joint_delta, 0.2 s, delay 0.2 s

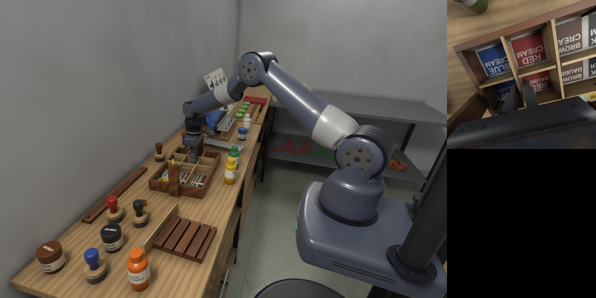R joints 20 70 50 0 60 152, 634 -206 36, -1 -1 -100, -15 99 -1, 16. Torso joints 544. Base. Camera 209 639 564, 29 -84 -45, -94 -35 5

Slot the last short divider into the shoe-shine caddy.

R500487502500509500503
